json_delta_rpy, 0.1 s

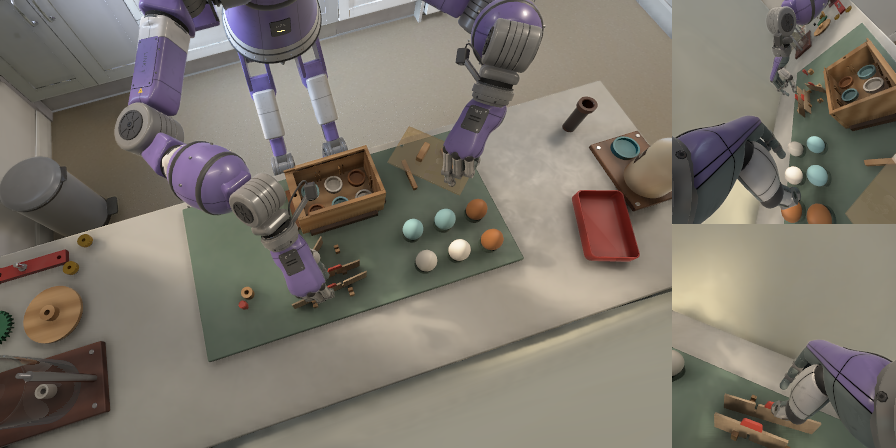R 699 -81 97, 9 29 -95, 100 -2 9, 10, tips 15 29 124, 16 64 125, 6 44 74, -10 40 66. L 590 225 180, 24 12 -96, -53 85 -2, 30, tips 15 -16 124, 15 -78 125, 6 -44 74, -10 -40 66. Base. Camera 888 -88 825, -38 8 -92, 30 95 -4

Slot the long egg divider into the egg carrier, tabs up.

{"left": {"position": {"x": 0.9, "y": 1.7, "z": -1.0}, "rotation": {"roll": 0.6, "pitch": -0.1, "yaw": -0.5}}}
